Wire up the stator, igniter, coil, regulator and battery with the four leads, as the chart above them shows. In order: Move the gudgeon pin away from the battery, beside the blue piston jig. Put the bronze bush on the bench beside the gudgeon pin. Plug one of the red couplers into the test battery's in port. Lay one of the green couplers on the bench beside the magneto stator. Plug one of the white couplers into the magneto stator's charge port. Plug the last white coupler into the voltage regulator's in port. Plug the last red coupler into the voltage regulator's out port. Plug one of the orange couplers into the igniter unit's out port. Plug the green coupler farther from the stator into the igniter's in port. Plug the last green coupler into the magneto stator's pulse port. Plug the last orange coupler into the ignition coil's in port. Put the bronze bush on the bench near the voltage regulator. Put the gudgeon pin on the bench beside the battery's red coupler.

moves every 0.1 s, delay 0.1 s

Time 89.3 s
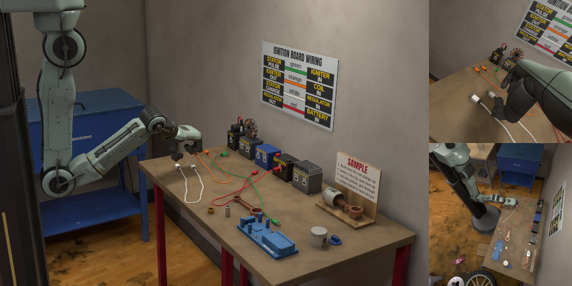C521 R475675672500595533583482552015t522532629i523580630m508553589r487549579e380666609

R492507498502511512500
R494507500502510510500
R497505502501508507500
R499504502501505505500
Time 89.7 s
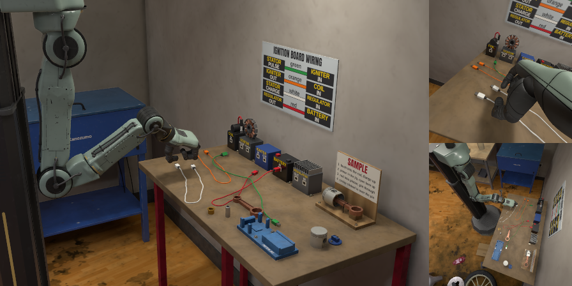C521 R473677672493593536591492540015t522532629i523580630m508553589r487549579e379666608

hold
hold
hold
R496507509500499501500
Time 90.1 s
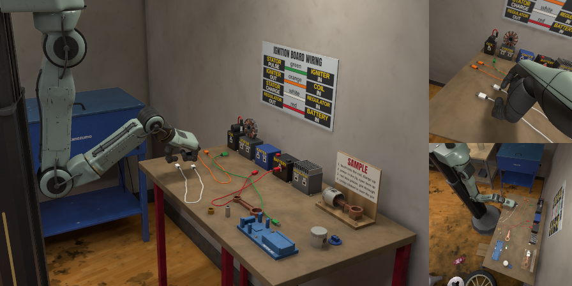C521 R473678673491593537592494539015t522532629i523580630m508553589r487549579e380666608

R492515518500498502500
R490518522500497503500
R491517520500497502500
R494516514500498501500
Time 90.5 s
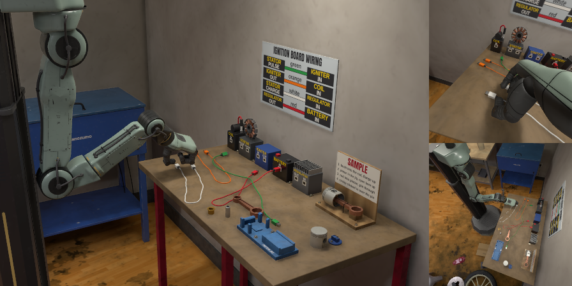C521 R469685681487592536591497542015t522532629i523580630m508553589r487549579e380666606

R496514508t500501500i500498500
R498511504i500499500
R500508502t501506498i501494498m500500498r500500498
Rt500502500i500498500m500500501r500500501
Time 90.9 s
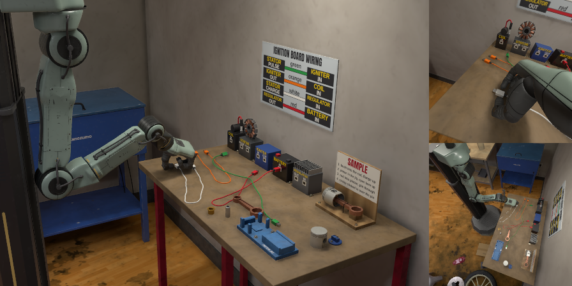C521 R468690683486592536590497543010t523535628i524577630m508553588r487549578e380666605

R500501500t500503499i500497499m500499500r500500499
Rt500507498i501493498m500500497r500500497
Rt501514495i502487494m500500496
Rt502519491i503482491m500500496r500500496
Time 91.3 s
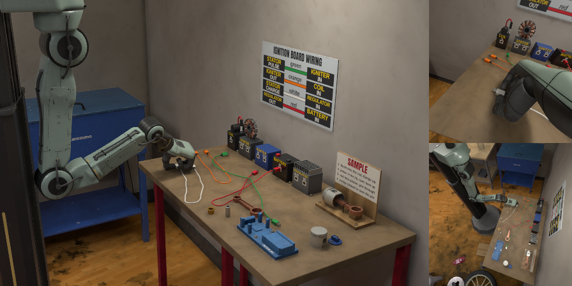C521 R468690683486592536590497543001t523542626i524571628m508553586r487549576e379666605

Rt502517492i503485492m500500496r500500497
Ri503484492m500500496r500500497
Rt502518491i503482491m500500496r500501497
R500500500500500501500t503518490i504481490m500500496r500501497
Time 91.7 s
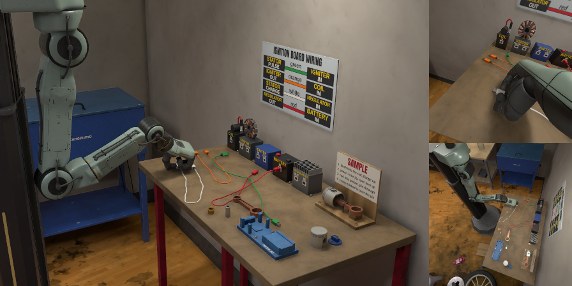C521 R468690683486592536590497543000t523543627i526571629m508553581r487549572e379666605

Rt502519490i502480489m500500496r500501497
hold
Rt503520489m500501497r500501497
hold
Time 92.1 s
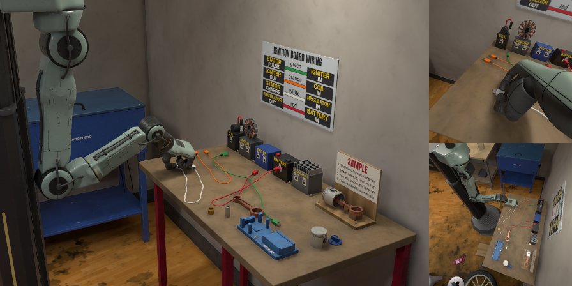C521 R468690683485592536590498543000t522543628i526570630m508553576r487550568e380666605

Ri503480487r500501498
hold
R500499500
R500494500
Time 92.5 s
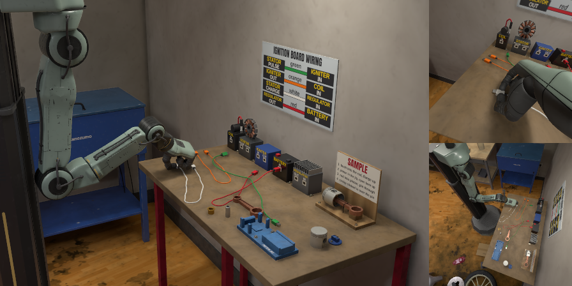C521 R468690683485592536590498543000t521543628i525571630m508554576r487551567e380666605

R501488500500502500500
R503487501500507500500
R507486502500512500500
R513484503501516500500
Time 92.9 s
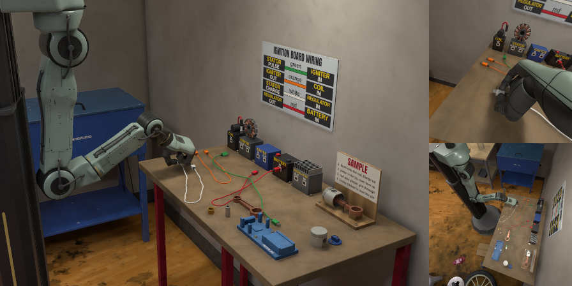C521 R470683684490592538595498530000t521543628i525571630m508554576r487551567e382666605

R518485505501518500500
R521488506500519500500
R523491506500519500500
R524492506500519500500
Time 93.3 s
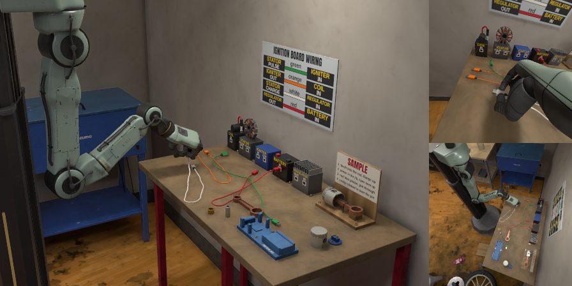C521 R479679686500592540600498505000t521543628i525571630m508554576r487551567e389667609

R525494506500519500500
R524495506500519500500
R524496506501519500500
R525497506501519499500
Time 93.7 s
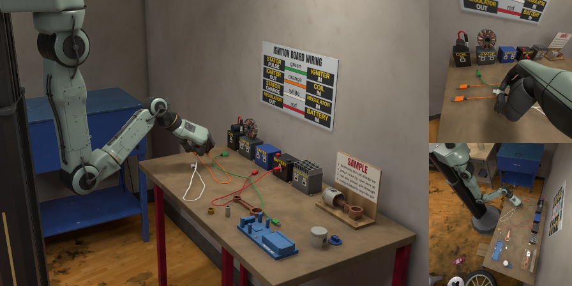C521 R491676688511591539597499476000t521543628i525571630m508554576r487551567e399667617

R525499507500518499500
R525500507500518500500
R525501507500519500500t505520489r500501500
R525503506500519500500
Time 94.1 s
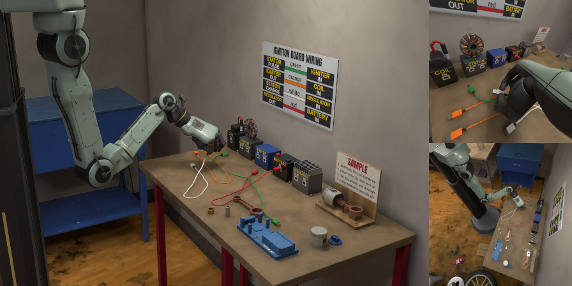C521 R502676691522591535586498449000t521543628i525571630m508554576r487551567e408666628

R524504507500519499500
R524504507500519499500
R524504508500519500500
R524505509500519500500
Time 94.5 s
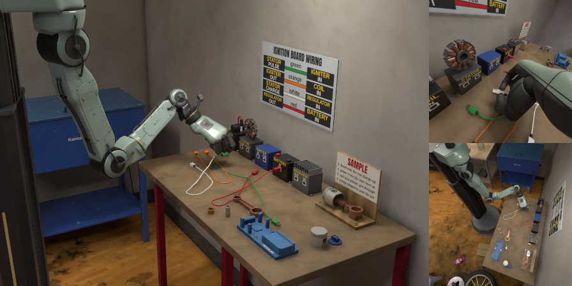C521 R514678694532591527568498426000t522543628i525570630m508554576r487552567e418661639

R522506509500519499500
R518507508500519499500
R513506507500517500500
R509504506500513500500
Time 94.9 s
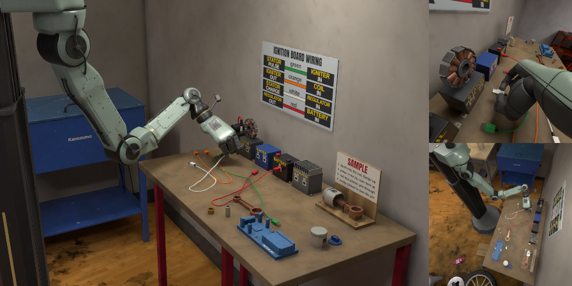C521 R522681697539590517544498410000t522543628i525570630m508554576r487552567e428655651

R505502504500507500500
R501501501501503500500
hold
R500500500500500500500
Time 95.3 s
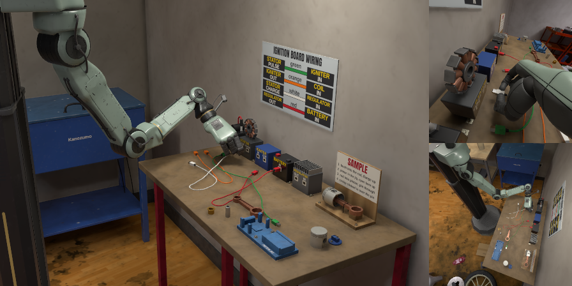C521 R523682698540590515537499407000t522543628i525570630m508554576r487552567e430653654

hold
hold
hold
R505498502497499504500
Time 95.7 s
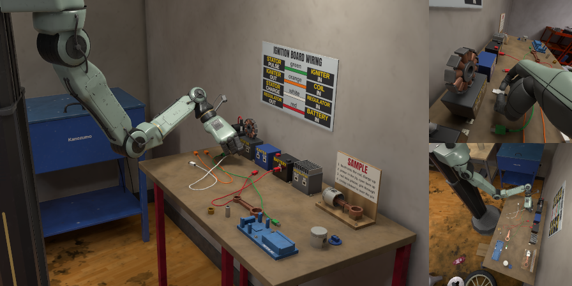C521 R524682698540590515538498407000t522543628i525570630m508554576r487552567e430653654

R510498504495498508500
R510499506497499506500
R507500505
R505499503
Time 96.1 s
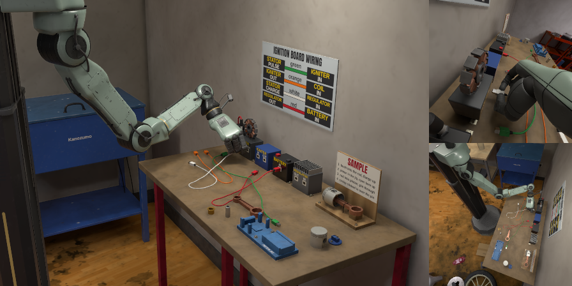C521 R527682700533594511539497408000t522543628i525570630m508554576r487552567e435648658

R505499502
R504500502
R504500502
hold
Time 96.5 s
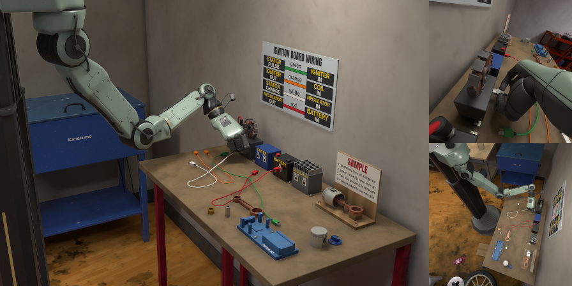C521 R529681701533594511539497408000t522543628i525571630m508554576r487552567e437647659

hold
Rt505520489i504479486
hold
hold
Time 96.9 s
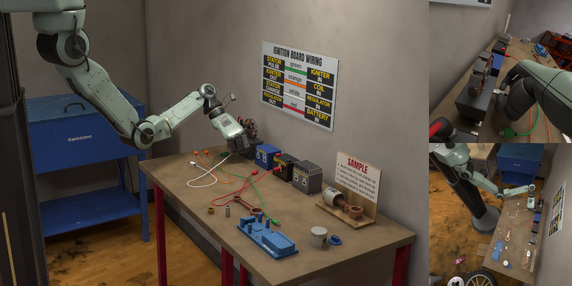C521 R529681701533594511539497408000t522543628i525570630m508554576r487552567e437647659

hold
hold
R503501502
R504501503
R505500503
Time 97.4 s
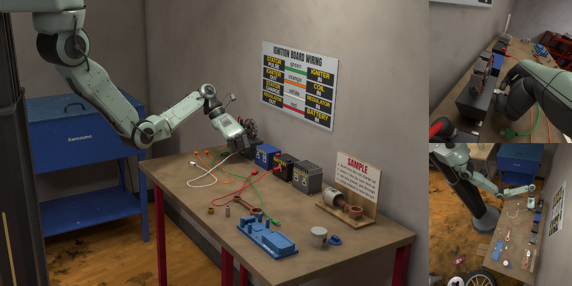C521 R529682701533594511539497408000t522543628i525570630m508554576r487552567e437647659

R505500503
R505500504
R505500504
R504499504
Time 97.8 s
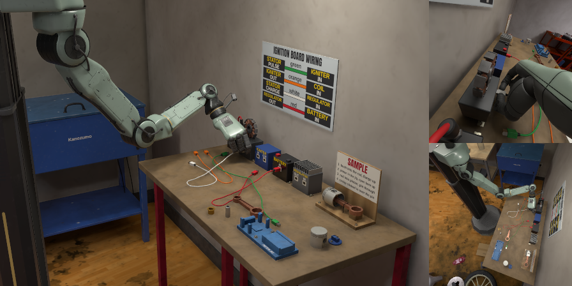C521 R530682702533594511539497408000t522543628i525570630m508554576r487552567e438646660

R504500504
hold
Rt506519490
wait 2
R502500502t503510496i502489494
